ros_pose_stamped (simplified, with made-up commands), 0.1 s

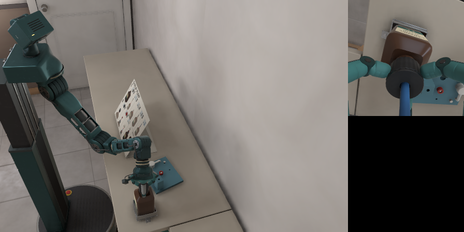R 471 -347 180, 0 1 -100, 3 100 1, 43, tips 0 -31 136, 25 15 135, -25 14 135. Base. Camera 463 -1207 1377, 12 75 -66, 99 -13 3
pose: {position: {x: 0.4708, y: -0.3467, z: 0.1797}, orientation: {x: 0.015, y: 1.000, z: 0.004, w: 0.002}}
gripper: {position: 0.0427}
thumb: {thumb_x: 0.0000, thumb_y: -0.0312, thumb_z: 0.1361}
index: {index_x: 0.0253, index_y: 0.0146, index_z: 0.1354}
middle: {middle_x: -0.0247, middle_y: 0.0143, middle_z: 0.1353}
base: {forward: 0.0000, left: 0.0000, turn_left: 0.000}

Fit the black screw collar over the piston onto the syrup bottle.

pose: {position: {x: 0.4715, y: -0.3469, z: 0.1808}, orientation: {x: 0.250, y: 0.968, z: 0.000, w: 0.000}}
gripper: {position: 0.0277}
thumb: {thumb_x: 0.0000, thumb_y: -0.0255, thumb_z: 0.1336}
index: {index_x: 0.0199, index_y: 0.0110, index_z: 0.1327}
middle: {middle_x: -0.0196, middle_y: 0.0118, middle_z: 0.1330}
base: {forward: 0.0002, left: 0.0000, turn_left: 0.000}
